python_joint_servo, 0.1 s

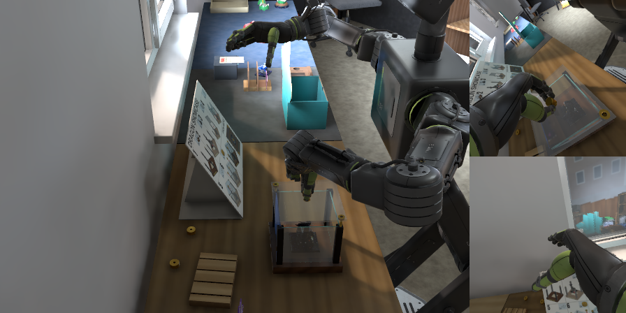R joints 95 59 -68 140 -140 67 -56, 455 -92 1277, 50 72 -47, 86 -36 35, 96, tips 15 -12 123, 21 106 124, 4 106 125, -13 107 122, -28 104 102. L joints 106 63 -114 126 119 -51 -48, 316 148 998, -3 0 -100, 13 99 -1, 12, tips 15 -32 124, 25 -58 125, 6 -59 125, -10 -43 56, -20 -38 54. Torso joints 459. Camera 480 1144 1754, 1 -84 -54, -100 0 -2
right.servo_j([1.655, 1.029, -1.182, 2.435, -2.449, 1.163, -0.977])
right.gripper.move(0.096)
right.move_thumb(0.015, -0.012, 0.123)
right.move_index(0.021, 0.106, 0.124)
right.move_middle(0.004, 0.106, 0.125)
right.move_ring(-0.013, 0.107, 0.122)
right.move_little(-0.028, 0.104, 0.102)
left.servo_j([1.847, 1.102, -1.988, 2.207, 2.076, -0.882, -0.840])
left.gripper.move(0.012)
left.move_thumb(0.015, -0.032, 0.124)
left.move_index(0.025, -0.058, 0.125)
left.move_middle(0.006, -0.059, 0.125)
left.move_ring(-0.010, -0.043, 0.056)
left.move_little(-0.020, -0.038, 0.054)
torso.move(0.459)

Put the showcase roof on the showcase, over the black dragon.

left.servo_j([1.837, 1.099, -1.991, 2.205, 2.067, -0.873, -0.842])
left.gripper.move(0.000)
left.move_thumb(0.018, -0.058, 0.113)
left.move_index(0.021, -0.045, 0.120)
left.move_middle(0.005, -0.046, 0.119)
left.move_ring(-0.010, -0.043, 0.055)
left.move_little(-0.019, -0.038, 0.054)
